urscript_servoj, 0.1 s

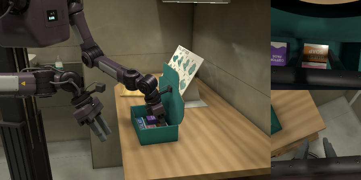R joints -30 37 -19 128 2 -62 39, 372 -204 138, 51 -1 -86, 0 -100 1, 36. L joints 15 5 -37 73 11 -72 49, 531 85 33, 30 13 -95, 40 -92 0, 61. Torso joints 932. Base. Camera 641 -886 556, -22 91 -34, 98 22 -3
servoj([-0.5207, 0.6412, -0.3295, 2.2388, 0.0348, -1.0778, 0.6753]) # right
rq_move(171) # right
servoj([0.2624, 0.0895, -0.6544, 1.2700, 0.1986, -1.2549, 0.8579]) # left
rq_move(113) # left
set_torso([0.932])
set_base([0.000, 0.000, 0.0000])

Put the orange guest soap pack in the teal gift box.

servoj([0.2615, 0.0891, -0.6534, 1.2656, 0.1964, -1.2485, 0.8560]) # left
rq_move(78) # left
set_base([0.000, 0.000, 0.0001])
